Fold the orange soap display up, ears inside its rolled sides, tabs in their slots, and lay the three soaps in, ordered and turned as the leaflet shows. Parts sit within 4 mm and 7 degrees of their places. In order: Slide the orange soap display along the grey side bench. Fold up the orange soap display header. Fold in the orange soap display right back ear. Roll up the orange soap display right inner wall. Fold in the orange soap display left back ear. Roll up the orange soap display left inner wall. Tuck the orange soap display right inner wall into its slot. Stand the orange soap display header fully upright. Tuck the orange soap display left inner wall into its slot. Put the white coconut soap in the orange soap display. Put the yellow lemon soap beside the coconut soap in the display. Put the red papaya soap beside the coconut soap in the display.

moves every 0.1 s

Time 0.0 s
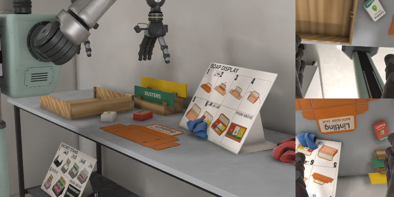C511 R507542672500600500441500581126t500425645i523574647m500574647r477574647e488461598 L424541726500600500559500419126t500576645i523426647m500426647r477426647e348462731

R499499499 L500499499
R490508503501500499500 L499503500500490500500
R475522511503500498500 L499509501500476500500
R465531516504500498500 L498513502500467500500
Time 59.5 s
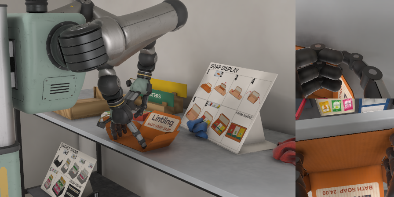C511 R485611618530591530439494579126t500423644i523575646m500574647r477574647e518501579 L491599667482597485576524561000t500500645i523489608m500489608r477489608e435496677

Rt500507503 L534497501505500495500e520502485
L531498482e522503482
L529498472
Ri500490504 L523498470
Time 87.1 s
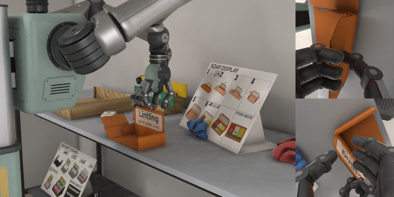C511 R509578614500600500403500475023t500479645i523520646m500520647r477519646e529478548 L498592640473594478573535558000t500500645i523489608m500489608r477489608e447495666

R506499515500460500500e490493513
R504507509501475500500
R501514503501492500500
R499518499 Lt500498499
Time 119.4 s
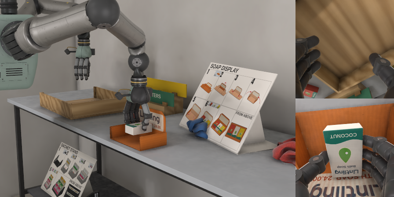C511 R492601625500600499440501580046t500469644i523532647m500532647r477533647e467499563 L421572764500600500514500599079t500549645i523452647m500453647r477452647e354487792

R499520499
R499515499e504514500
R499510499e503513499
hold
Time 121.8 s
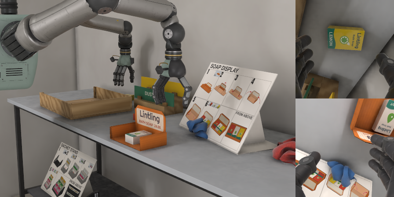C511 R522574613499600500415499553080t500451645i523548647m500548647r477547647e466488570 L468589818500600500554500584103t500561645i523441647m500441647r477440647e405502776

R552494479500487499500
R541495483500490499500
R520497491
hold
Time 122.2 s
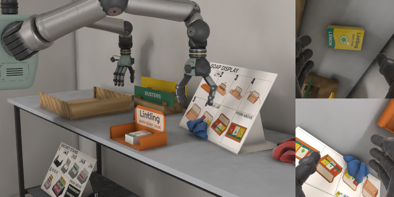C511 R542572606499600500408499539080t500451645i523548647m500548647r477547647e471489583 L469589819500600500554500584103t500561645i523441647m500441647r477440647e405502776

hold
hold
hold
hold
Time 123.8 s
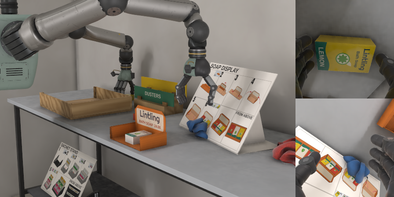C511 R542572606500600500408500538080t500451645i523548647m500548647r477547647e471489583 L469609819500600500554500584101t500560645i523441647m500441647r477441647e408517776

hold
hold
hold
hold
L498498499
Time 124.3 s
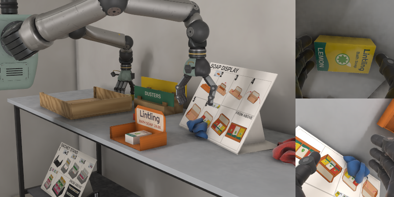C511 R542572606500600500408500538080t500451645i523548647m500548647r477547647e471489583 L469609819500600500554500584101t500560645i523441647m500441647r477441647e408517776

hold
hold
L497499498
hold
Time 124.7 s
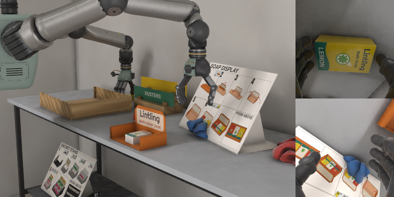C511 R542572606500600500408500538080t500451645i523548647m500548647r477547647e471489583 L469609819500600500554500584101t500560645i523441647m500441647r477441647e408516777

hold
Lt500497500i500502500m500502500r500503500
Lt500494500i500506500m500506500r500506500
Lt500491500i500509500m500509500r500509500
Lt500490500i500511500m500511500r500511500
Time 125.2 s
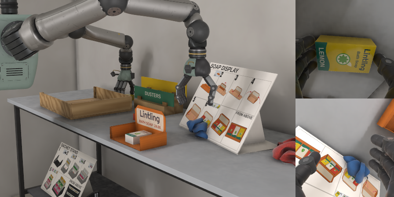C511 R542572606500600500408500538080t500451645i523548647m500548647r477547647e471489583 L469609819500600500554500584089t500554645i523448647m500448647r477447647e407516777

Lt500492500i500504500m500504500r500504500
Lt500494500i500504500m500504500r500504500
Lt500500501i500502500
L498499499t500485500i500510500m500510500r500510500
Lt500471497i500517499m500517499r500517499
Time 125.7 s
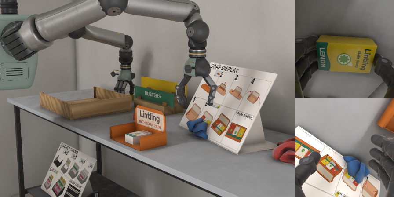C511 R542572606500600500408500538080t500451645i523548647m500548647r477547647e471489583 L469609819500600500554500584082t500551646i523452647m500452647r477452647e407516777

Lt500466495i500518499m500518499r500518499
L498499499t500465494i500521498m500521498r500521498
Lt500468495i500519498m500519498r500520498
L498490499t500472496i500518498m500518498r500518498
L498475499t500476497i500515499m500515499r500515499
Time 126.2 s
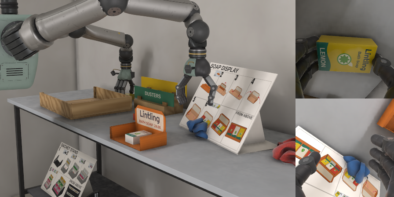C511 R542572606500600500408500538080t500451645i523548647m500548647r477547647e471489583 L469608819500600500554500584080t500551645i523453647m500453647r477453647e407516777

L498463492500502500500t500479498i500513499m500513499r500513499
L497460480500505500500t500481499i500510500m500510500r500511500
L497461469500508500500t500484500i500509500m500509500r500509500
L497466461500510500500t500485500i500508500m500508500r500508500
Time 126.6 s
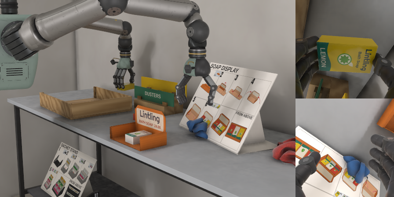C511 R542572606500600500408500538080t500451645i523548647m500548647r477547647e471489583 L469590809500600500561500579081t500552645i523453647m500453647r477453647e401503779

L498468456500512500500t500486500
L498468455499512500500t500487500i500508500m500508500
L498467454499512501500r500508500
L499467454500512501500e499475489
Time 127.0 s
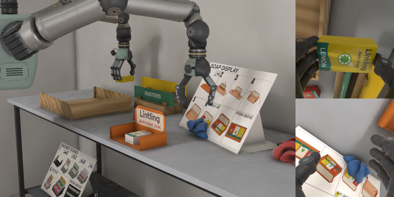C511 R542572606500600500408500538080t500451645i523548647m500548647r477547647e471489583 L468578792500600500573500568081t500552645i523453647m500453647r477453647e395492780

L499475465500509500500e501480489
L498488484499504500500e502492494
L498498497
hold
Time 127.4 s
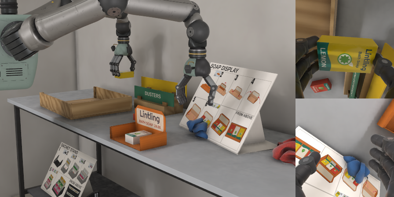C511 R542572606500600500408500538080t500451645i523548647m500548647r477547647e471489583 L469571783500600500579500562081t500552645i523453647m500453647r477453647e394486778

hold
hold
hold
B499495500
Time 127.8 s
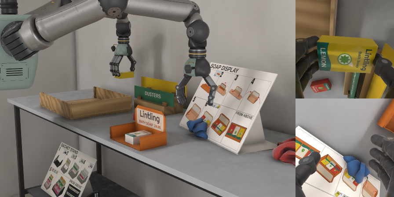C511 R542572605500600500408500538080t500451645i523548647m500548647r477547647e471489583 L469571783500600500579500562081t500552645i523453647m500453647r477453647e394487778

B497486500
B494475499
B492466499
B490458499
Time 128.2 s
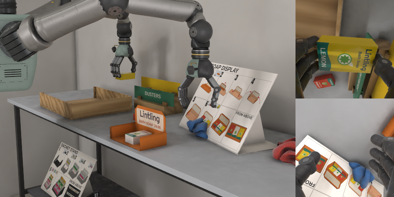C511 R544572596500600499408500538080t500451645i523548647m500548647r477547647e473489573 L470572774500600499579500562081t500552645i523453647m500453647r477453647e396487768

B488450499
B486444499
B485440499
B485436498
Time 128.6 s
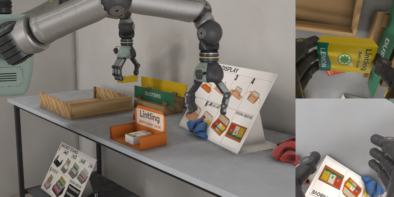C511 R547572571500600500408500539080t500451645i523548647m500548647r477547647e476489548 L475572749500600500579500561081t500552645i523453647m500453647r477453647e400487743

B485436498
B484436499
B484436499
B486440499
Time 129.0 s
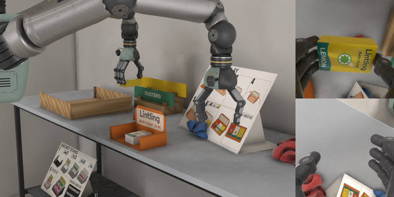C511 R552573541500600500408500539080t500451645i523548647m500548647r477547647e481489518 L480572719500600500579500561081t500552645i523453647m500453647r477453647e405487714

B487446498
B488451499
B490459499
B493468499
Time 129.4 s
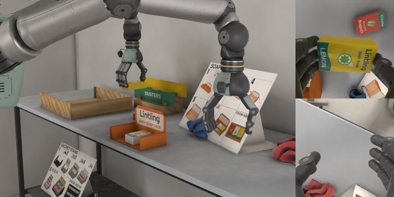C511 R555573518500600500408500539080t500451645i523548647m500548647r477547647e484489496 L484571696500600500579500561081t500552645i523453647m500453647r477453647e409487692

B495476499
B497487500
hold
hold
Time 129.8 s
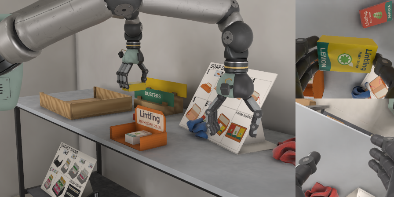C511 R556573511500600500408500540080t500451645i523548647m500548647r477547647e485489489 L485571689500600500579500561081t500552645i523453647m500453647r477453647e410487686

L498499480e503494494 B500500500
L498498456e504490491
L499497446e507492490
L499498447e510496490
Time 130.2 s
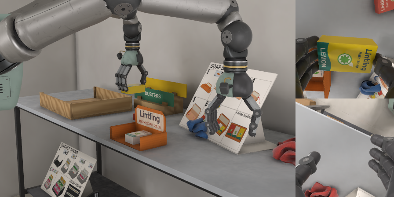C511 R556572511500600500408500540080t500451645i523548647m500548647r477547647e485489489 L485571672500600500579500561081t500552645i523453647m500453647r477453647e411483683

L498498450
L498499451
L498499451e513491481
L498499450e514489478
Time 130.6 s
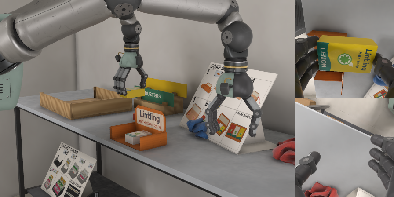C511 R556573511500600500408500540080t500451645i523548647m500548647r477547647e485489489 L485572653500600500579500561081t500552645i523453647m500453647r477453647e415481678

L498498450e516495480
L498499450e517499481
L499501452e518501479
L499506454e519504479
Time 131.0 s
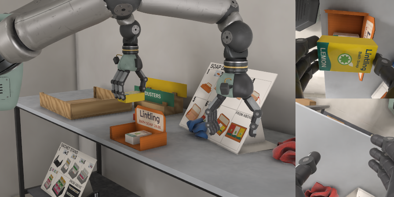C511 R556573511500600500408500540080t500451645i523548647m500548647r477547647e485489489 L485572631500600500579500561081t500552645i523453647m500453647r477453647e422479669

L498518464
L498532475
L499541488
L499539498
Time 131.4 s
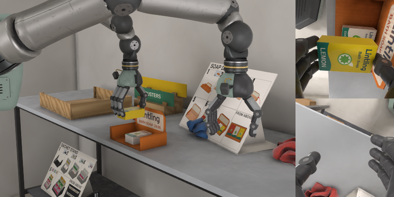C511 R556573511500600500408500540080t500451645i523548647m500548647r477547647e485489489 L485587618500600500579500561081t500552645i523453647m500453647r477453647e430486664

L498524501
L498507501
hold
hold
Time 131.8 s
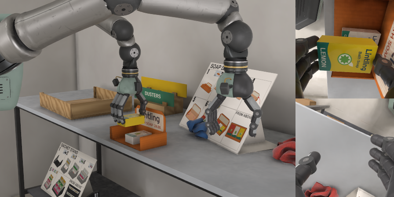C511 R556572511500600500408500540080t500451645i523548647m500548647r477547647e485489489 L485591619500600500579500561081t500552645i523453647m500453647r477453647e432490665

hold
hold
L499499502
L499499503
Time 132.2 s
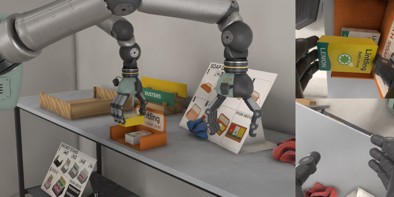C511 R556573511500600500408500540080t500451645i523548647m500548647r477547647e485489489 L485591619500600500579500561081t500552645i523453647m500453647r477453647e432490665

L499499502
hold
hold
L508502490
L516505479
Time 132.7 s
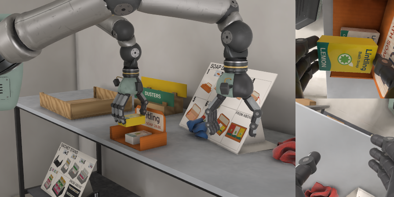C511 R556572511500600500408500540080t500451645i523548647m500548647r477547647e485489489 L486591618500600500579500561081t500552645i523453647m500453647r477453647e433491663

L520507475e519507470
L518508477e516507472
L511511485
L504514494500500499500
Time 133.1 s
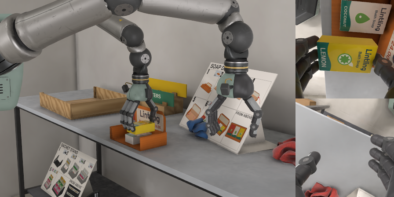C511 R556573511500600500408500540080t500451645i523548647m500548647r477547647e485489489 L494596608499600500579501561081t500552645i523453647m500453647r477453647e440494652

L500515500
L499515501
L499516501
L499517500
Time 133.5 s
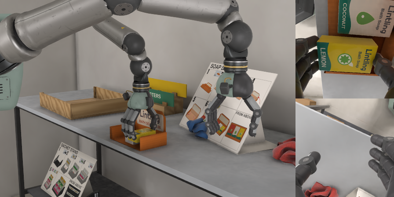C511 R556572511500600500408500540080t500451645i523548647m500548647r477547647e485489489 L495603608500600500579500561081t500552645i523453647m500453647r477453647e442499652

L498515500
L498511500
L498505500
hold
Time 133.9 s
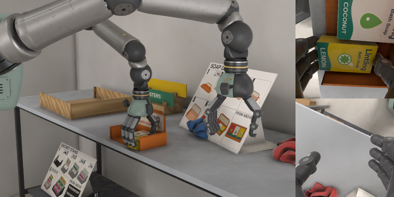C511 R556573511500600500408500540080t500451645i523548647m500548647r477547647e485489489 L494609608500600500579500561081t500552645i523453647m500453647r477453647e443502652

hold
Lt500493500i500504500m500504500r500504500
L499499501t500499500i500500501m500500501r500500501
Lt500501500i500499500m500499500r500499500
Li500499500m500499500r500499500
Lt500501500i500499500m500499500r500499500
Lt500501500i500499500m500499500r500499500
Lt500505500i500495500m500495500r500495500
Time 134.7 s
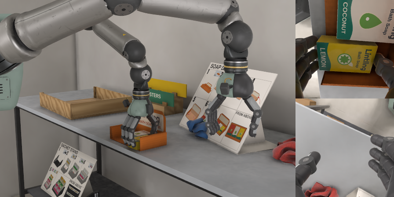C511 R556573511500600500408500540080t500451645i523548647m500548647r477547647e485489489 L495609608500600500579500561086t500554645i523451647m500451647r477451647e443502652

Lt500506500i500493500m500493500r500493500
Lt500504500
Lt500501500
Lt500499500
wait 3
L498499501
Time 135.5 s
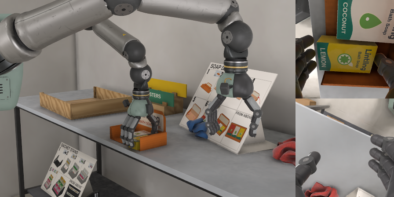C511 R556573511500600500408500540080t500451645i523548647m500548647r477547647e485489489 L495609608500600500579500561095t500557645i523445647m500445647r477445647e443502652

L497498503
L497494503504500495500
L499487503511500486500
L501484503515500480500
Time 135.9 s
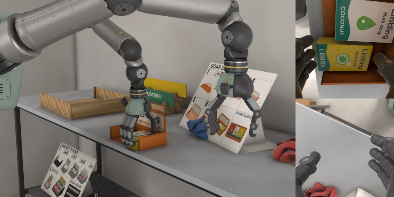C511 R556573511500600500408500540080t500451645i523548647m500548647r477547647e485489489 L494607609506600504579493561095t500557645i523445647m500445647r477445647e442499652

L503486503516500478500e501481479
L503489504517500478500
L503491504517500478500
L502494503513500483500
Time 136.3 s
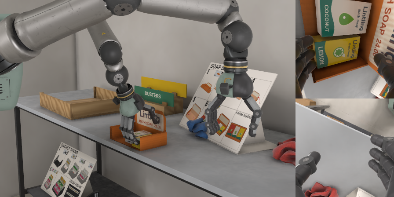C511 R556572511500600500408500540080t500451645i523548647m500548647r477547647e485489489 L497601611541586531568449552096t500557645i523444647m500444647r477444647e443492640

L501496502506500491500
hold
L499499501500500500500
L498500501
